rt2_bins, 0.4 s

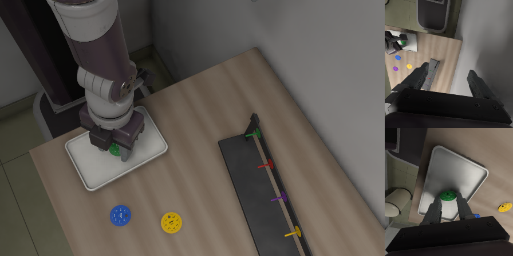R 331 -26 22, 10 -12 -99, 82 58 1, 37. L 316 269 312, 0 0 -100, 0 100 0, 94. Camera 585 -56 720, -29 24 -93, 49 87 7

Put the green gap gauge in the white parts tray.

0 128 128 125 132 131 128 181 128 128 128 128 128 128 0
